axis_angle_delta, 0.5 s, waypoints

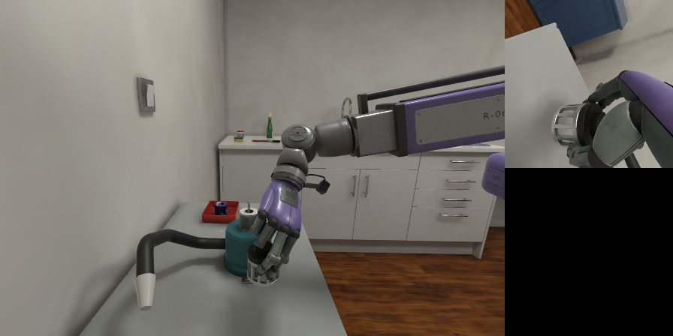R 609 187 106, 44 13 -89, -28 96 0, 51, tips 15 13 122, 24 80 123, 6 79 123, -8 29 70, -16 30 61. Base. Camera 549 565 361, 21 -95 -23, -98 -22 1

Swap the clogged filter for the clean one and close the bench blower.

position: 3.1 -7.1 8.4; rotation: -0.06 -0.04 -1.00 6.5; gripper: 3.7; thumb: 0.1 1.8 -0.3; index: -0.1 -0.9 -0.1; middle: 0.0 -1.1 -0.2; ring: 0.0 -0.1 -0.5; little: 0.1 0.1 -0.3
base: 0.0 0.0 0.0
